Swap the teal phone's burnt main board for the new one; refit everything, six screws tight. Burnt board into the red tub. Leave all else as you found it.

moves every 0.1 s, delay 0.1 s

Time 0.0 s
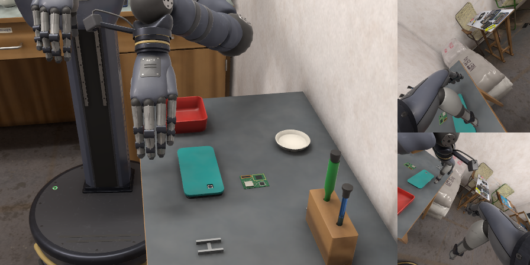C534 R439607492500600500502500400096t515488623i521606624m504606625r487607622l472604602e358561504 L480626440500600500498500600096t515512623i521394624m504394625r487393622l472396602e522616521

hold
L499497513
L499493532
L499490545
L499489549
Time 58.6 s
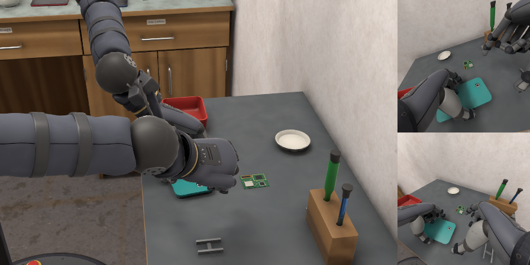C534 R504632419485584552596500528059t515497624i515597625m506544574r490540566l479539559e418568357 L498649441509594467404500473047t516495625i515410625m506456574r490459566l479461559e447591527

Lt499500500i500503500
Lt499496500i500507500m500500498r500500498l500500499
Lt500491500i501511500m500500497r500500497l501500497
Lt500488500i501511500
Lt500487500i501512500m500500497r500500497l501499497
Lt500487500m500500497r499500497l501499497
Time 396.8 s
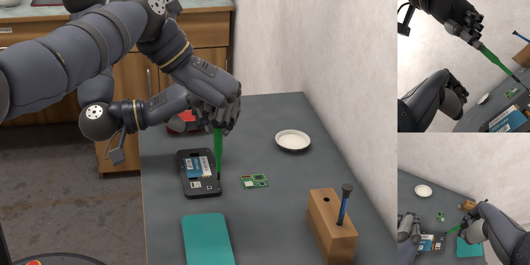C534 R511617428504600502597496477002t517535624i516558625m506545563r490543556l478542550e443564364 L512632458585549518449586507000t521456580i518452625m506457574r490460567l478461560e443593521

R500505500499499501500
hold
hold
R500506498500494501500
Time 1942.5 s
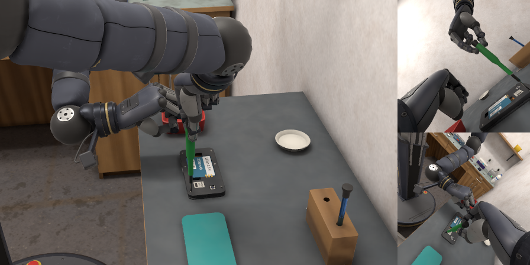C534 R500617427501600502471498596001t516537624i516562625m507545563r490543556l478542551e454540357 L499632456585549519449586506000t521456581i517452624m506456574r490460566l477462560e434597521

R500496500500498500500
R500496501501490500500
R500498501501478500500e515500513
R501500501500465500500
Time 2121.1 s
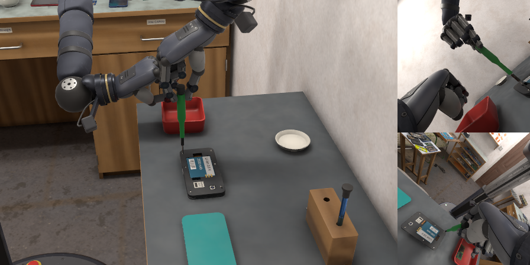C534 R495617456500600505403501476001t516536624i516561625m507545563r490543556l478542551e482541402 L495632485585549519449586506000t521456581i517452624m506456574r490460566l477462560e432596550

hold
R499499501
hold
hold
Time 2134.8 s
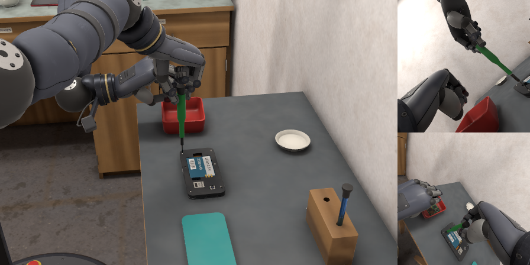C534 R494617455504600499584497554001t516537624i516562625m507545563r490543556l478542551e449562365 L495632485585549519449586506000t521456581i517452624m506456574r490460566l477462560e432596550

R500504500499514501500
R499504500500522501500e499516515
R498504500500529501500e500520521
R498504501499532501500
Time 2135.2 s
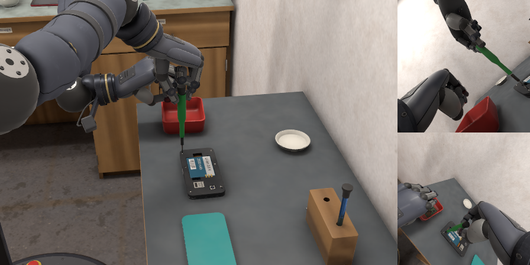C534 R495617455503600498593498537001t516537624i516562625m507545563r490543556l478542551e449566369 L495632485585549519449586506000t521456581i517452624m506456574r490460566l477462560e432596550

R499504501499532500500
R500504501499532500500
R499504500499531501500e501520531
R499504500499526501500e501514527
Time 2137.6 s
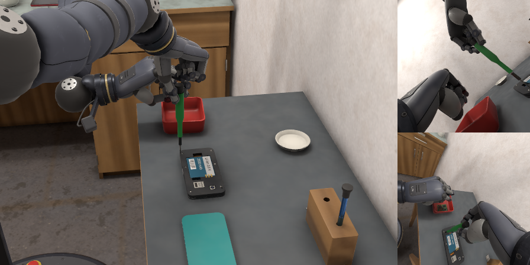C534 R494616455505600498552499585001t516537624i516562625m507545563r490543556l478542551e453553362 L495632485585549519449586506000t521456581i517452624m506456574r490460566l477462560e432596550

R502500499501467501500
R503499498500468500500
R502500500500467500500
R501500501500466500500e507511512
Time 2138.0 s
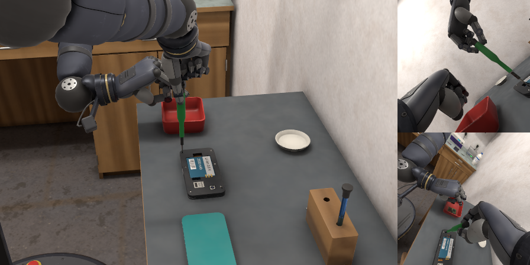C534 R495616455505600500506499600001t516537624i516562625m507545563r490543556l478542551e462538364 L495632485585549519449586506000t521456581i517452624m506456574r490460566l477462560e432596550

R501499501501466501500e504522514
R500500501500459501500t501518493i503482493
R501500501500450500500
R501500502500445500500
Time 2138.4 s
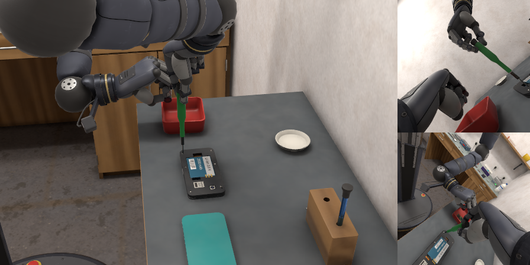C534 R495616455503600503451499587001t516537624i516562625m507545563r490543556l478542551e466544370 L495632484585549519449586506000t521456581i517452624m506456574r490460566l477462560e432596550

R501500502500443500500e526499547
R501499502500443500500
R500500502499444500500e521492549
R500500501499452499500
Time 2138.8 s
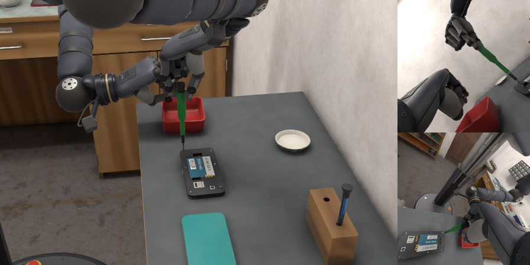C534 R496616456499600506403498523001t515537624i516562625m507545563r490543556l478542551e477545389 L495632485585549519449586506000t521456581i517452624m506456574r490460566l477462560e432596550

R500500500499463499500
R500501500499478500500
R500501500499491500500
R501501499
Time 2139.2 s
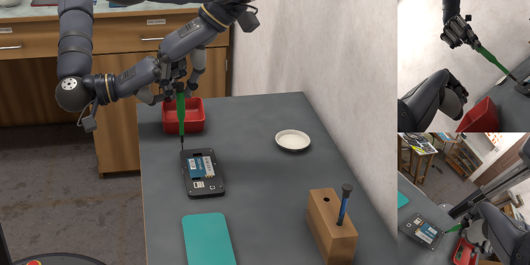C534 R495616457497600504403498476001t515537624i516562625m507545563r490543556l478542551e482543402 L495632485585549519449586506000t521456581i517452624m506456574r490460566l477462560e432596550

R500501499
hold
hold
R499501500
hold
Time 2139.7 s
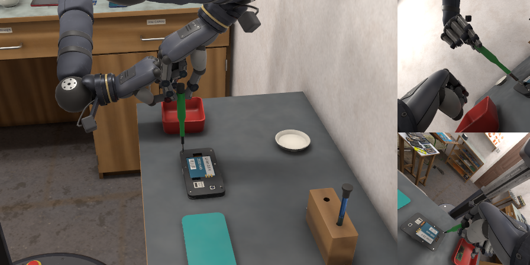C534 R495617456497600504403498476001t515537624i516562625m507545563r490543556l478542551e482543402 L495632485585549519449586506000t521456581i517452624m506456574r490460566l477462560e432596550

R499501500
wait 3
R500501500
hold
R499501499
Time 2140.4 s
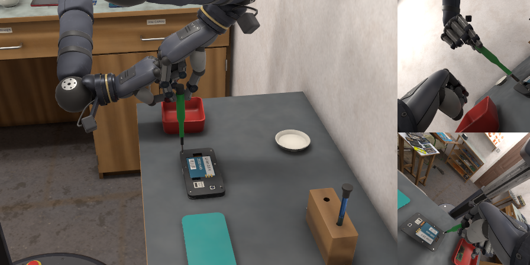C534 R495617456497600504403498477001t515537624i516562625m507545563r490543556l478542551e482543402 L495632485585549519449586506000t521456581i517452624m506456574r490460566l477462560e432596550

hold
R500501500
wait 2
R500502500
hold
R500503500
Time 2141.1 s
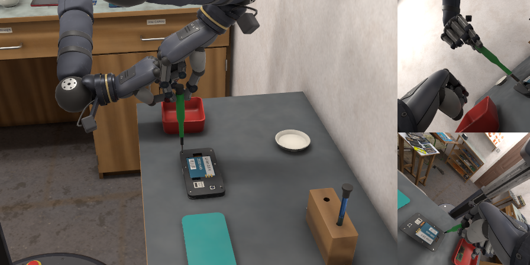C534 R495617456497600504403498477001t515537624i516562625m507545563r490543556l478542551e482543402 L495632485585549519449586506000t521456581i517452624m506456574r490460566l477462560e432596550

R500503500500501500500
R501503500500507500500
R501503500500514500500e498501492
R501503499500523500500
R501503499500530500500
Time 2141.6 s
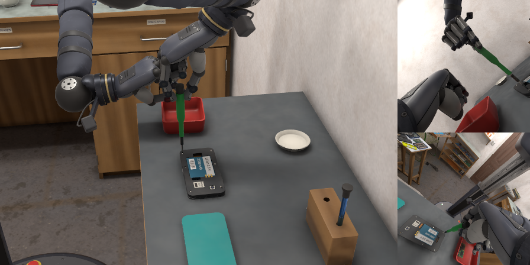C534 R495617457498600504400498496001t514537624i516561625m507545563r490543556l478542551e481544399 L495632485585549519449586506000t521456581i517452624m506456574r490460566l477462560e432596550

R500503498500534500500t504518494
R500503498500535500500e489503470
R500503498500534500500
R500503499500534500500
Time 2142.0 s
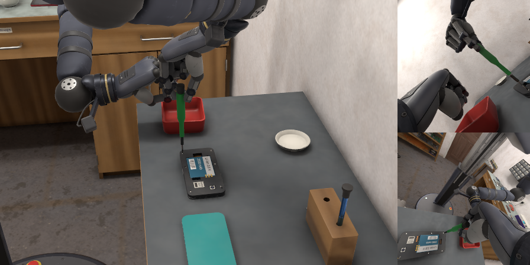C534 R495617456500600504408498538001t514537624i516561625m507545563r490543556l478542551e477545390 L495632485585549519449586506000t521456581i517452624m506456574r490460566l477462560e432596550

R500503499500535500500
R500503498500533500500e483501471
R499503498501527500500
R500503499501520500500
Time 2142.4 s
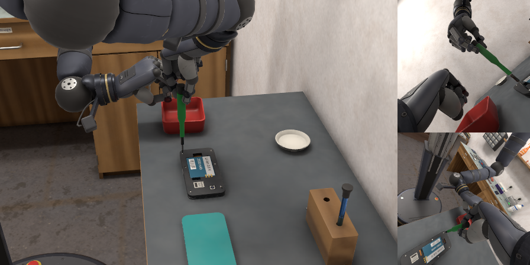C534 R495617456502600504436498576001t514537624i516561625m507545563r490543556l478542551e471546378 L495632485585549519449586506000t521456581i517452624m506456574r490460566l477462560e432596550

R500503500500511500500
hold
R500503500500501500500
hold
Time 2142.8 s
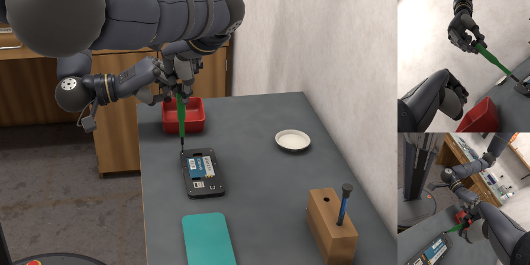C534 R495617456503600504447498585001t515537624i516561625m507545563r490543556l478542551e468546374 L495632485585549519449586506000t521456581i517452624m506456574r490460566l477462560e432596550

R500503499500501500500
R500503498500507500500
R500503498500515500500t505518493
R500503498500524500500e490495484
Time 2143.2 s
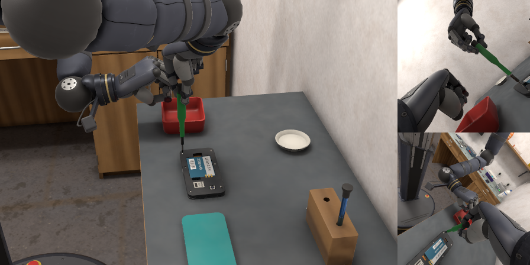C534 R495617456503600504456498590001t515537624i516561625m507545563r490543556l478542551e466546371 L495632485585549519449586506000t521456581i517452624m506456574r490460566l477462560e432596550

R499503498499530500500
R499503498499533500500
R499503499500534500500
R498503500500534500500e485506487
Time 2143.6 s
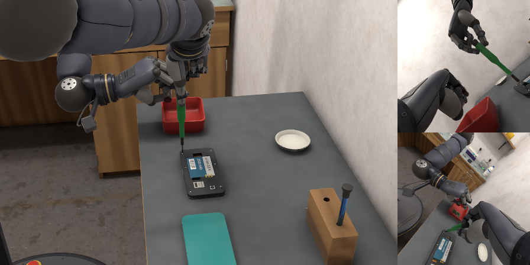C534 R495617455505600501495499600001t517537624i516561624m507545563r490543556l478542551e463543366 L495632485585549519449586506000t521456581i517452624m506456574r490460566l477462560e432596550

R498503500500534500500t501518493e480519489
R498503500500534500500
R499503499500534500500
R500503500500528500500
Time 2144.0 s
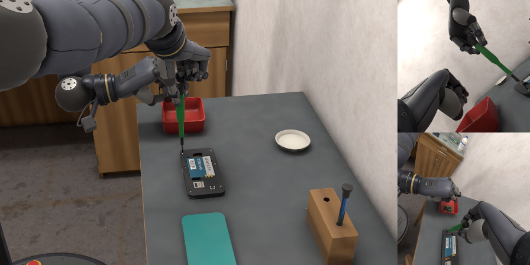C534 R494617455504600499548499588001t517537624i516561624m507545563r490543556l478542551e454551362 L495632485585549519449586506000t521456581i517452624m506456574r490460566l477462560e432596550

R501503500500521499500
R501503499500511499500
R500503499500504500500
hold
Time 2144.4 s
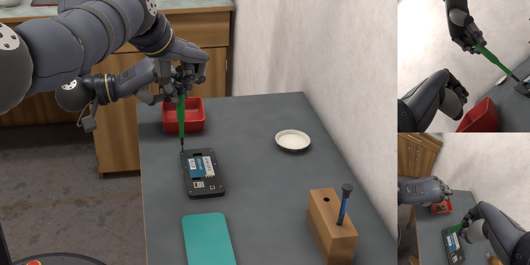C534 R494617455505600499563498577001t517537624i516561624m507545563r490543556l478542551e451556362 L495632485585549519449586506000t521456581i517452624m506456574r490460566l477462560e432596550

hold
R500503500500507500500
R501503500500515500500
R500503500499524501500
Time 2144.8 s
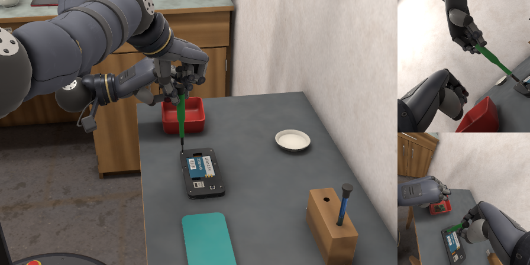C534 R494617455505600499569498573001t516537624i516561624m507545563r490543556l478542551e450557362 L495632485585549519449586506000t521456581i517452624m506456574r490460566l477462560e432596550

R499503500499531501500
R499503500500534500500
R499503500500534500500e497526524
R500503500499534500500
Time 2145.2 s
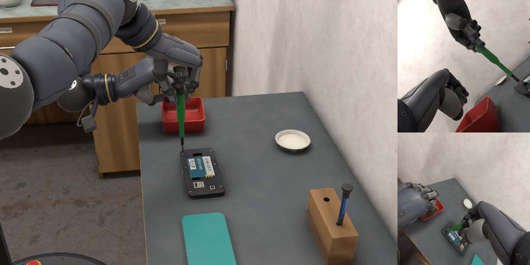C534 R494617456503600497595498531001t516537624i516561624m507545563r490543556l478542551e447570371 L495632485585549519449586506000t521456581i517452624m506456574r490460566l477462560e432596550

R500503501499535500500
R500503501499535500500
R499503501499533500500e500520534
R499503500499527500500
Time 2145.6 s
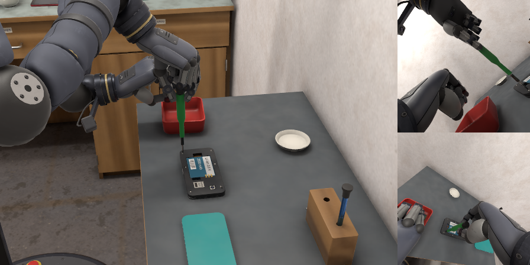C534 R494617456501600496599498488001t516537624i516561624m507545563r490543556l478542551e447578381 L495632485585549519449586506000t521456581i517452624m506456574r490460566l477462560e432596550

R500503500499520500500
R500503499500512501500
hold
Rt501518493
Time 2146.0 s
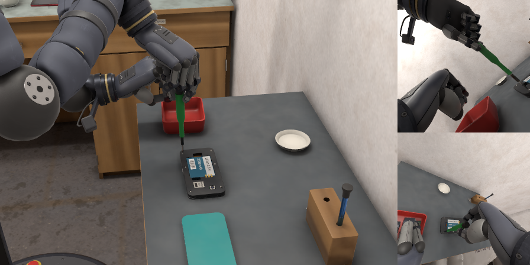C534 R494617456500600496593499464001t516537624i516561624m507545563r490543556l478542551e447582390 L495632485585549519449586506000t521456581i517452624m506456574r490460566l477462560e432596550

R500503500499500500500
hold
hold
R500501499
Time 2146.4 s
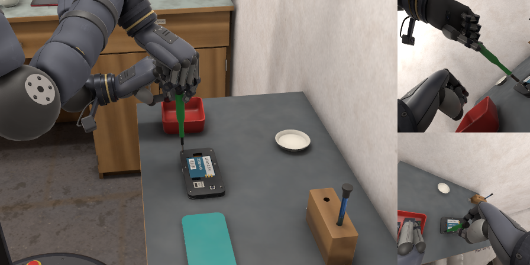C534 R494617456500600495593498464001t516537624i516561624m507545563r490543556l478542551e447582391 L495632485585549519449586506000t521456581i517452624m506456574r490460566l477462560e432596550

R500500499
R501498499
R501496499500498500500
R501497500500489499500
R501499500500476499500e502485474
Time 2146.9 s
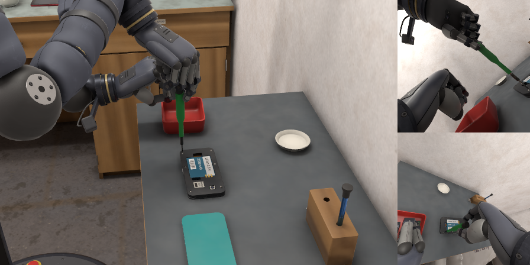C534 R494616456500600495594498465001t516537624i516561624m507545563r490543556l478542551e448582391 L495632485585549519449586506000t521456581i517452624m506456574r490460566l477462560e432596550

R500500499500461500500
R500500497500450500500
R500500497501445500500e501458449
R500499498501444500500
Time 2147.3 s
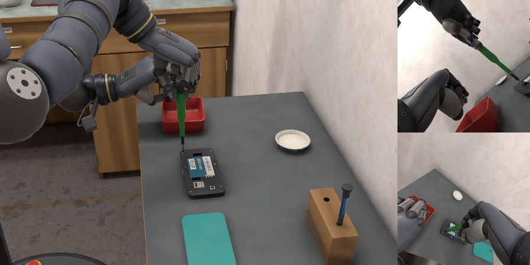C534 R494616456504600495596498526001t516537624i516561624m507545563r490543556l478542551e448568370 L495632485585549519449586506000t521456581i517452624m506456574r490460566l477462560e432596550

R501499499501447501500
R501499500501452501500
R502498501502457500500
R502499500502462500500e525459499
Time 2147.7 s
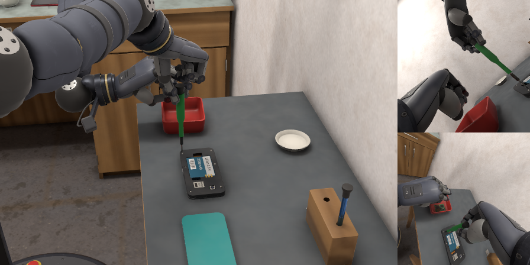C534 R494617455505600498559499581001t516537624i516561624m507545563r490543556l478542551e451555362 L495632485585549519449586506000t521456581i517452624m506456574r490460566l477462560e432596550

R502499499501466500500
R503499499500467500500
R502500500500466500500
R501499501500464500500e510509515
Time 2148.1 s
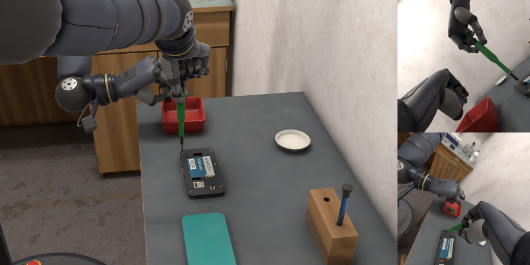C534 R495616455505600501511498599001t516537624i516561624m507545563r490543556l478542551e461541363 L495632485585549519449586506000t521456581i517452624m506456574r490460566l477462560e432596550

R501499502500462501500
R500500501500455501500
R501499501501448500500
R501500502501444500500
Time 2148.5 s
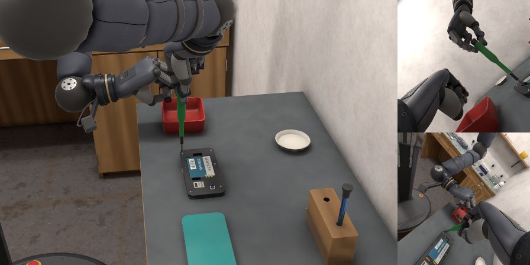C534 R495616455503600504454498589001t516537624i516561624m507545563r490543556l478542551e467545372 L495632484585549519449586506000t521456581i517452624m506456574r490460566l477462560e432596550

R501500503500443500500
R501500502499443500500e525494552
R500500501499445500500
R500499501499455499500
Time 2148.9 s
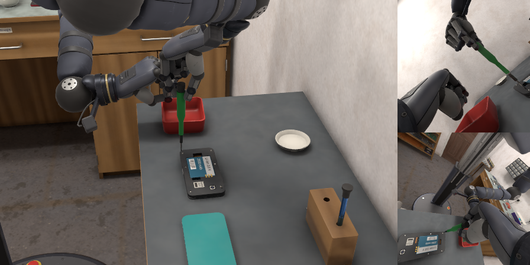C534 R496616456498600506404497526001t516537624i516561624m507545563r490543556l478542551e477546391 L495632485585549519449586506000t521456581i517452624m506456574r490460566l477462560e432596550

R500500500499467499500
R501501499499482499500e505494514
hold
R500501500
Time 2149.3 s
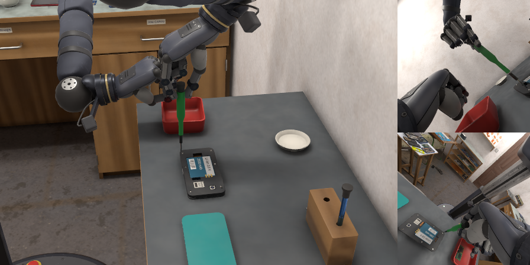C534 R496616457496600504403497477001t516537624i516561624m507545563r490543556l478542551e482543402 L495632485585549519449586506000t521456581i517452624m506456574r490460566l477462560e432596550

R499502500
hold
R500500500
hold
